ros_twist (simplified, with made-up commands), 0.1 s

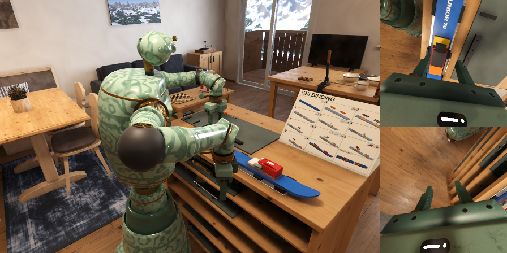R 282 -372 129, 0 0 -100, 17 98 0, 54. L 379 94 143, 0 0 -100, 87 50 0, 60. Base. Camera 112 -943 653, 12 89 -44, 99 -15 -4

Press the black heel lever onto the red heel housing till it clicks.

right_twist: {linear: {x: 0.000, y: 0.000, z: 0.000}, angular: {x: 0.00, y: 0.00, z: 0.00}}
right_gripper: {position: 0.054}
left_twist: {linear: {x: -0.041, y: 0.188, z: 0.054}, angular: {x: -0.03, y: -0.04, z: 0.00}}
left_gripper: {position: 0.090}
cmd_vel: {linear: {x: 0.000, y: 0.000}, angular: {z: 0.00}}
